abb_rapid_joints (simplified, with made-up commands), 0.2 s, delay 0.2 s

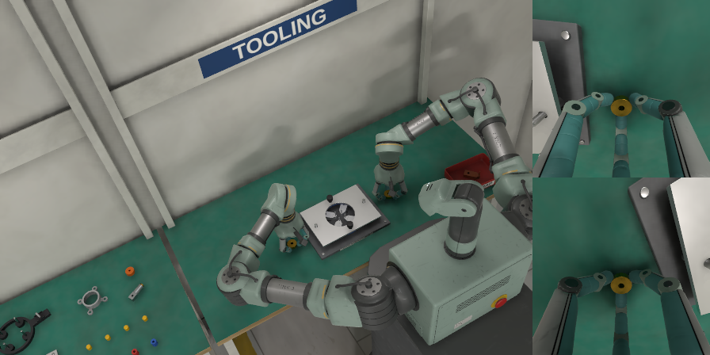R joints 104 26 -121 106 -105 75 -157, 469 -118 16, 0 0 -100, 85 52 0, 28, tips 0 -22 146, 19 11 147, -19 11 146. L joints 72 47 -74 108 -141 118 144, 472 242 16, 0 0 -100, -57 82 0, 26, tips 0 21 147, 18 -11 148, -18 -10 148. Torso joints 284. Base. Camera -482 547 1535, 62 -18 -76, -45 -88 -16
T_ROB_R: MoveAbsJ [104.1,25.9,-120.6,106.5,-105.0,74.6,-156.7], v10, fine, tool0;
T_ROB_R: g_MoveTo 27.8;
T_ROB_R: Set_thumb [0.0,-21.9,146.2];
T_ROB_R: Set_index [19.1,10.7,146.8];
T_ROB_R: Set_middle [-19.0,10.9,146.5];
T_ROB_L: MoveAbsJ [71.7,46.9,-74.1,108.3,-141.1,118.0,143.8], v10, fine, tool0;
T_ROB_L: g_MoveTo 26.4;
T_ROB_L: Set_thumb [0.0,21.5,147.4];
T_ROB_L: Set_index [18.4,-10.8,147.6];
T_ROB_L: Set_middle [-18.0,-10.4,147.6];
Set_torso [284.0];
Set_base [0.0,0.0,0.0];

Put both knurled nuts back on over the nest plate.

T_ROB_R: g_MoveTo 10.3;
T_ROB_R: Set_thumb [0.0,-14.9,143.7];
T_ROB_R: Set_index [8.4,4.7,142.3];
T_ROB_R: Set_middle [-9.6,5.7,142.0];
T_ROB_L: g_MoveTo 9.2;
T_ROB_L: Set_thumb [0.0,9.7,141.9];
T_ROB_L: Set_index [4.1,-2.6,139.2];
T_ROB_L: Set_middle [-3.7,-2.2,139.2];
Set_base [-0.1,-0.1,0.0];
